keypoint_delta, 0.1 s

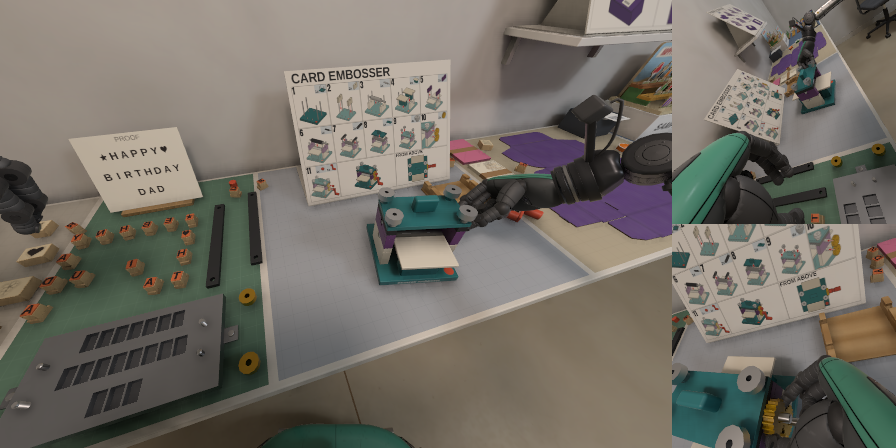R 234 293 295, -75 60 -28, -5 38 92, 17, tips 14 24 124, 15 66 125, 7 45 63, -10 43 56, -22 42 51. L -303 144 130, 12 99 8, -80 15 -58, 33, tips 16 -23 124, 23 -71 126, 6 -70 125, -10 -40 66, -21 -39 60. Base. Head 0 32. Camera 387, 0 72 69, 100 0 0

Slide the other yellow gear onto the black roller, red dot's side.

R500500500498506514500495487t501516496i502484495m500500501r500500500l501499501 L500500500t500500501i501500500m499500500r500500500l500500500 B500500500 E501500
